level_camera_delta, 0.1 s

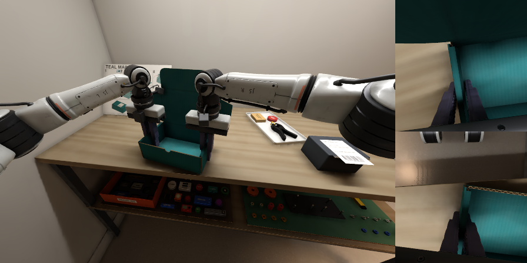R 31 341 353, 0 100 0, -94 0 33, 9. L -182 340 425, 0 100 0, 95 0 -33, 19. Base. Head 10 34. Camera 365, 0 55 83, 100 0 0

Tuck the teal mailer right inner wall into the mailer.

R500503500499501500499 L500496501500500500501
